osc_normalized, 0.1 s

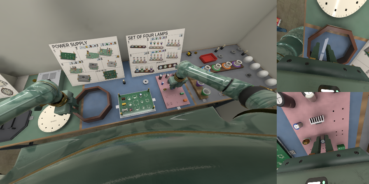R 386 -336 24, 0 0 -100, 0 -100 0, 15. L 328 305 110, -1 1 -100, 100 1 -1, 23. Base. Camera 101 -13 628, 44 -9 -89, -21 -98 0

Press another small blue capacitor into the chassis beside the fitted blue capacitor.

[-0.001, 0.002, 0.080, -0.001, -0.001, 0.008, 0.88, 0.000, 0.000, 0.000, 0.000, 0.000, 0.000, 0.58, 0.000, 0.000, 0.000]
